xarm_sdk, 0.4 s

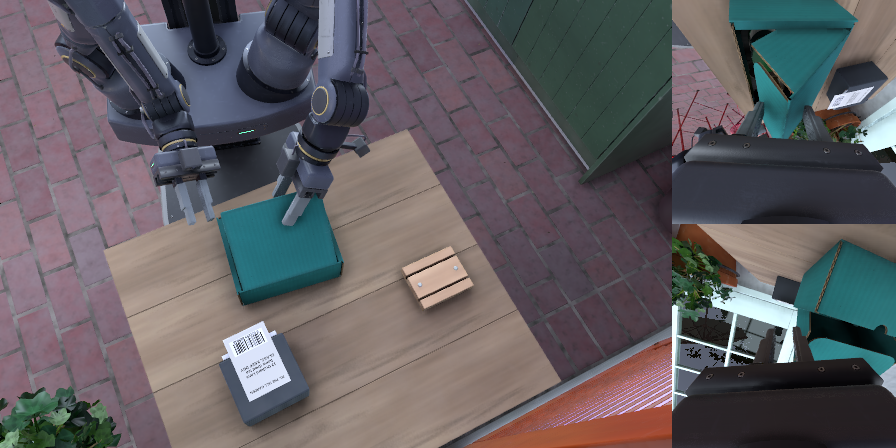R 446 -39 125, 96 15 -23, -23 90 -37, 24. L 465 111 155, 30 -46 -84, 95 13 27, 56. Base. Camera 901 82 1073, -39 11 -92, 19 98 4
right.set_servo_cartesian([445.8, -39.4, 124.5, -122.1, 64.0, -110.6])
right.set_gripper_position(188)
left.set_servo_cartesian([464.5, 111.4, 155.2, 162.4, 28.6, 89.3])
left.set_gripper_position(433)
base.move(0.0, 0.0, 0.0)

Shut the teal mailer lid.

right.set_servo_cartesian([507.4, -45.1, 126.8, -113.3, 40.1, -87.1])
right.set_gripper_position(279)
left.set_servo_cartesian([451.3, 108.2, 132.6, 149.2, 26.4, 83.2])
left.set_gripper_position(429)
base.move(0.0, -0.1, 0.0)
